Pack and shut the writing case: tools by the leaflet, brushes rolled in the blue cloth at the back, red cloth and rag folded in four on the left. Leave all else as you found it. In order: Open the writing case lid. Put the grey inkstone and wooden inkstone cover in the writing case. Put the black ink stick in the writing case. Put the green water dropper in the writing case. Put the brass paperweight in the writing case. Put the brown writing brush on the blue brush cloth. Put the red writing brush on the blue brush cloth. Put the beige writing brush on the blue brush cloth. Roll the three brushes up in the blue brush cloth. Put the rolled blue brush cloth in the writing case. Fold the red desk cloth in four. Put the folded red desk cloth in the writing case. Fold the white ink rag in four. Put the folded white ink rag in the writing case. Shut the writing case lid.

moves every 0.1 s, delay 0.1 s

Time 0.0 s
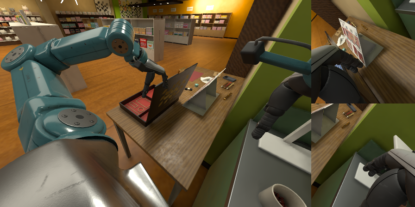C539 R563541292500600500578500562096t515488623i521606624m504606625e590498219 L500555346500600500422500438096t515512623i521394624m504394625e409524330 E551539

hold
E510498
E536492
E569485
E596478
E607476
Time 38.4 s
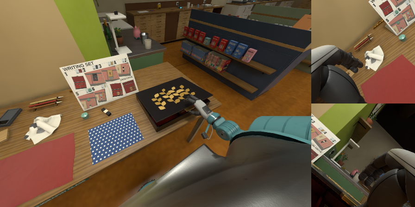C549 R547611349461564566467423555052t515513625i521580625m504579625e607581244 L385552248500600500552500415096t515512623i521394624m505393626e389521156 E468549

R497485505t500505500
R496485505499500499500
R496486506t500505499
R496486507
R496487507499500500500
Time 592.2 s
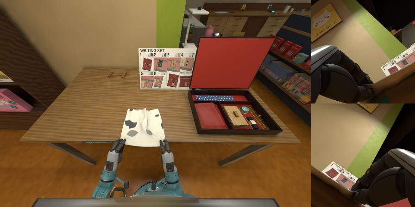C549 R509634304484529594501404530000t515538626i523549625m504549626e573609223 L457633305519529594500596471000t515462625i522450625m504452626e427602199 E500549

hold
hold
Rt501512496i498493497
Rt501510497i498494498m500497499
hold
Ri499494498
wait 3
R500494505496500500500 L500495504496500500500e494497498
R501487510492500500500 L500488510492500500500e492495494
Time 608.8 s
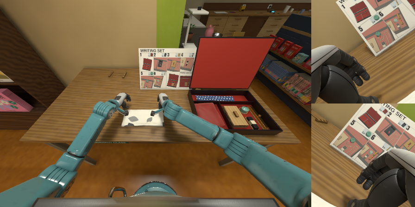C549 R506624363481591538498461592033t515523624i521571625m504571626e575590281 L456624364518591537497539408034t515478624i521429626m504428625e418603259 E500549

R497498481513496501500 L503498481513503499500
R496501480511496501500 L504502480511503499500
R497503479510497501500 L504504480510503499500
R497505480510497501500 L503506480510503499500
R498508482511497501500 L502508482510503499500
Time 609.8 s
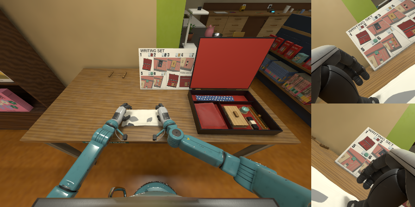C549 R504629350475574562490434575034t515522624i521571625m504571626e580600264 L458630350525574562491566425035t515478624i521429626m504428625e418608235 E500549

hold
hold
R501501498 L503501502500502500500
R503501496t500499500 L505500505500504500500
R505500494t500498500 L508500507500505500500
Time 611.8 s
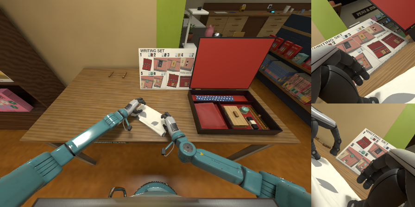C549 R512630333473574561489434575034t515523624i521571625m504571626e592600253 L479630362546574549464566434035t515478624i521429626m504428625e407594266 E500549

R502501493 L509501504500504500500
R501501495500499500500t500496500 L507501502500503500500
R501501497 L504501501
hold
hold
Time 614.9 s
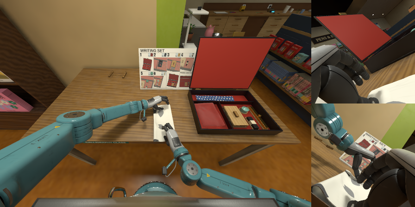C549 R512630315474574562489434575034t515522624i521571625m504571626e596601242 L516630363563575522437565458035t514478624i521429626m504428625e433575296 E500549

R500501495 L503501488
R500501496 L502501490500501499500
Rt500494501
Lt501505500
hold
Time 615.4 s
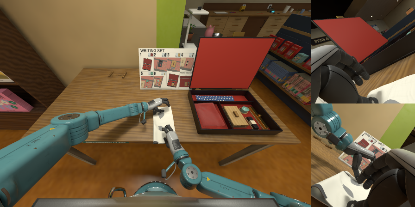C549 R512630314475574562491434575035t516522625i521571625m504571626e595601240 L516630359564574521437566459035t514478624i521429626m504428625e429577295 E500549

Rt499494501
L502500498t501504501
R500500500 L501494498t502504501
R500499500 L500487499500499500500
R500498501500501500500t499494500 L495481499499496501500t501501500
R500497501 L489478498499494501500t500498499
R500496501 L481480496499492501500t499497499
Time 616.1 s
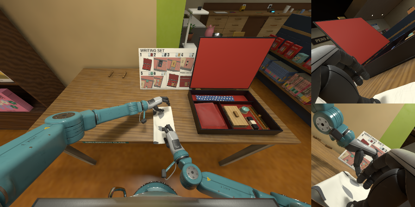C549 R512629313475574562491434575037t515519625i521571625m504571626e595601240 L515626359562575522437565457038t516482625i521429626m504428625e424575295 E500549

R500496501500501500500t500499500 L474484495498492502500
R500496502t500503500 L471487495498492502500
R499496503500502500500t500505500 L470489495498491502500t500499500
R500496504t500505499 L470491494498490502500
R500497504500502500500 L470492493498490501500
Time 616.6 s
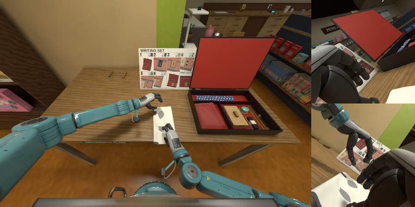C549 R512627314476574562493435575038t515519625i521571625m504571626e595602240 L502617357556578529443561446035t515479624i521429626m504428625e407574288 E500549

R500498504500502500500 L470493493498489501500
R500499504500502500500 L470493493498489501500
R500500505 L470493493498489501500
R500501505500502500500 L470494492498489502500
R500502504 L470494492499489502500
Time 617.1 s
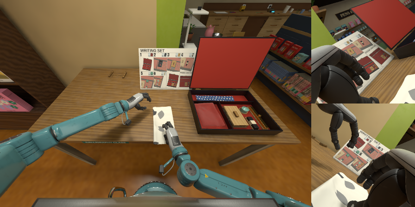C549 R513626317478574563495435575035t515522624i521571625m504571626e593603241 L485613353548580536454558433035t515478624i521429626m504428625e395579275 E500549

R500502503500502500500 L470495491498489501500
R500503503501502500500 L471495491498489501500
R500504502500503500500 L471495491498489501500
R500505501 L470495491498488501500
R500504500500502500500 L470496491497488501500
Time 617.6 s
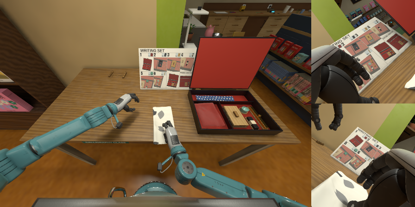C549 R513628318481574564498434575035t515522624i521571625m504571626e591604241 L469610349537583542467554423035t515478624i521429626m504428625e387581263 E500549

R500504500 L473497491497489501500
R500504500500501500500 L476497492498491501500e489494486
R500503500500501500500 L481498493499492501500e491494489
R500502500 L486498495499494500500
L492499497
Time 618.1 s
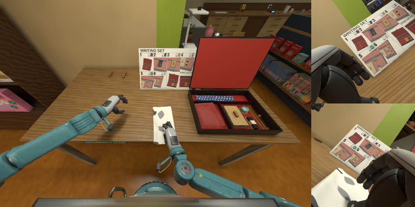C549 R513630318482574565500434575035t515522624i521571625m504571626e589604240 L455608345528585545481551416035t515478624i521429626m504428625e382579254 E500549

hold
hold
hold
R500501497
R500501495500501500500t500499501
R500500493e501500499
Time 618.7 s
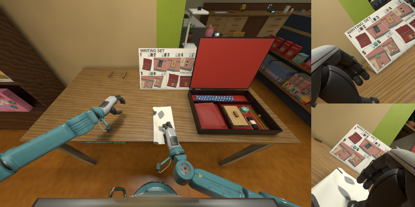C549 R513630318482574565500434575034t515523624i521571625m504571626e589604240 L453608344527585545483550415035t515478624i521429626m504428625e381578253 E500549

R500500493
R500501493t500498500
R500501493500501500500t500498500
R500500495t500497500
hold
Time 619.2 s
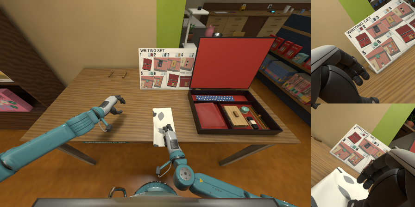C549 R513630314483574565501434575033t515524624i521571625m504571626e589605238 L453608344527585545483550415035t515478624i521429626m504428625e381578253 E500549

Rt500496500
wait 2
R500496499501500500500
R500492498502500500500
R501492492504500500500t500499501
R501495485506500500500t500501500
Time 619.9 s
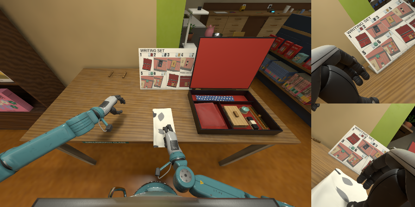C549 R513628314483573566501433574037t515520624i521571625m504571626e589605237 L453608344527585545483550415035t515478624i521429626m504428625e381578253 E500549

R500497481506500500500t500502500
R500499480505500500500
R500501480505500500500
R500503480506500500500
R501508482507500499500
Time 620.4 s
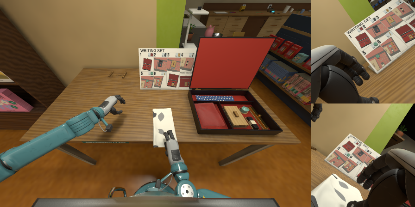C549 R513626304483567573501426568035t515521625i521571625m504571626e591604231 L453608344527585545483550415035t515478624i521429626m504428625e381578253 E500549

R501513484508500499500
R500517488510500500500
R499519492511500500500
R500516496509500500500
R500511498506500500500
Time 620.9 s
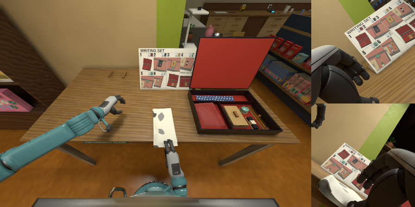C549 R513633297484554583501416555035t515521625i521571625m504571626e588605228 L453608344527585545483550415035t515478624i521429626m504428625e381578253 E500549

R500506499
R500502500
hold
hold
R500503500503500500500
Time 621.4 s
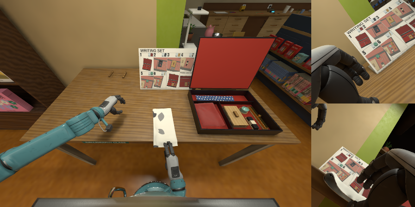C549 R513636297484549586501413550035t515521625i521571625m504571626e587606228 L453608344527585545483550415035t515478624i521429626m504428625e381578253 E500549

R500507501507500500500
R500509503511500500500
R500508505513500500500
R499505508510500500500
R499503511506500500500
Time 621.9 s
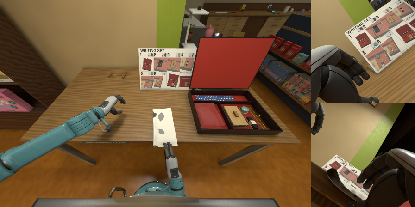C549 R513639299484534592501406535035t515521625i521571625m504571626e582607231 L453608344527585545483550415035t515478624i521429626m504428625e381578253 E500549

R500500512
R500498512501500500500
R500495509
R500491506
R500489502
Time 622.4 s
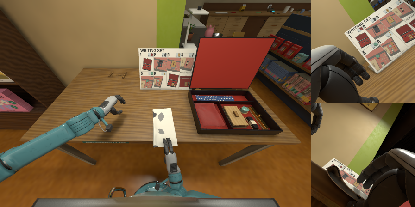C549 R513637304484531594501405531035t515521625i521571625m504571626e580608235 L453608344527585545483550415035t515478624i521429626m504428625e381578253 E500549

R500488500
R500490500
R500493500
hold
R500499500
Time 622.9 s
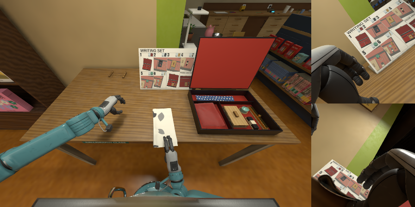C549 R513632304484531594501405531035t515521625i521571625m504571626e583607235 L453608344527585545483550415035t515478624i521429626m504428625e381578253 E500549

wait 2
Rt500506500i500495500m500494500
R500501500501499500500
Ri500495500m500494500
R501502499500498500500t500505500i500495500m500494500
Rt500505500i500495500m500494500
R500501499500498500500t500505500i500495500m500494500
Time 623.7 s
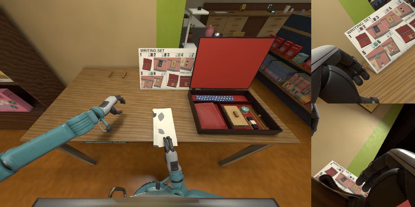C549 R513633304482530594500405531022t515527625i521566626m504564626e583607235 L453608344527585545483550415035t515478624i521429626m504428625e381578253 E500549

R500501499500498500500t500505500i500494500m500494500
R500502499500498500500t500505500i500494500m500494500
Rt500505500i500494500m500494500
R500501500500499500500t500505500i500494500m500494500
Rt500505500i500494500m500494500
